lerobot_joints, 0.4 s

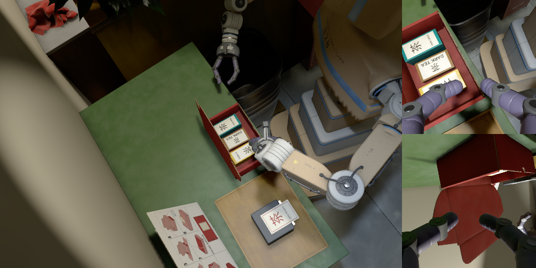R joints 20 41 -28 92 -43 13 -43, 447 -153 992, 42 86 -29, -84 49 22, 24, tips 0 -21 146, 0 20 147. L joints 95 40 -96 97 -62 24 140, 391 144 1059, -9 -52 -85, -97 23 -3, 19, tips 0 21 145, 0 -15 145. Torso joints 602. Base. Camera 543 625 2549, 3 -36 -93, -95 28 -14
{"right_j1.pos": 19.6, "right_j2.pos": 41.0, "right_j3.pos": -28.1, "right_j4.pos": 92.4, "right_j5.pos": -43.3, "right_j6.pos": 12.7, "right_j7.pos": -43.0, "right_grip.pos": 19, "right_thumb_x.pos": 0.0, "right_thumb_y.pos": -20.7, "right_thumb_z.pos": 145.9, "right_index_x.pos": 0.0, "right_index_y.pos": 19.5, "right_index_z.pos": 146.7, "left_j1.pos": 94.9, "left_j2.pos": 39.7, "left_j3.pos": -95.6, "left_j4.pos": 97.4, "left_j5.pos": -61.6, "left_j6.pos": 23.8, "left_j7.pos": 139.9, "left_grip.pos": 15, "left_thumb_x.pos": 0.0, "left_thumb_y.pos": 21.3, "left_thumb_z.pos": 145.2, "left_index_x.pos": 0.0, "left_index_y.pos": -14.8, "left_index_z.pos": 145.3, "t1.pos": 602.4, "forward.pos": 0.0, "left.pos": 0.0, "turn_left.pos": 0.0}

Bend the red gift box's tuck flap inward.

{"right_j1.pos": 18.4, "right_j2.pos": 41.7, "right_j3.pos": -27.4, "right_j4.pos": 93.9, "right_j5.pos": -42.9, "right_j6.pos": 12.6, "right_j7.pos": -42.8, "right_grip.pos": 19, "right_thumb_x.pos": 0.0, "right_thumb_y.pos": -20.9, "right_thumb_z.pos": 146.0, "right_index_x.pos": 0.0, "right_index_y.pos": 19.8, "right_index_z.pos": 146.8, "left_j1.pos": 94.9, "left_j2.pos": 40.3, "left_j3.pos": -95.1, "left_j4.pos": 99.4, "left_j5.pos": -61.6, "left_j6.pos": 23.0, "left_j7.pos": 141.2, "left_grip.pos": 18, "left_thumb_x.pos": 0.0, "left_thumb_y.pos": 20.2, "left_thumb_z.pos": 146.3, "left_index_x.pos": 0.0, "left_index_y.pos": -19.6, "left_index_z.pos": 147.0, "t1.pos": 602.3, "forward.pos": 45.1, "left.pos": 22.1, "turn_left.pos": 8.2}
